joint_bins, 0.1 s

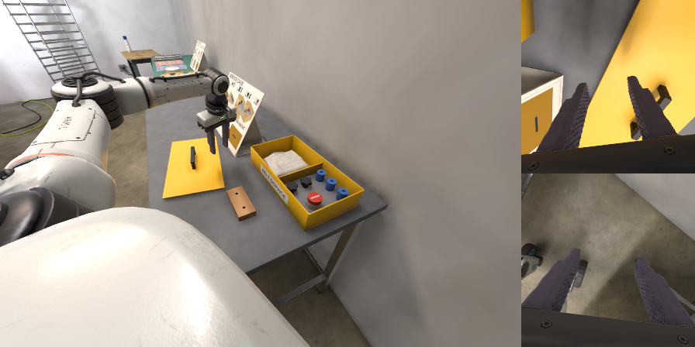R joints 113 47 -109 100 -75 87 39, 469 -242 171, 0 0 -100, 18 -98 0, 70. L joints 108 76 -113 73 82 -83 -90, 448 643 111, 4 24 -97, -100 -6 -6, 50. Torso joints 385. Base. Head 47 40. Camera 128 62 514, 52 56 -64, 73 -68 0

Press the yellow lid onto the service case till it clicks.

128 128 128 128 128 128 128 140 128 137 128 134 119 132 115 99 128 128 128 128 128 128
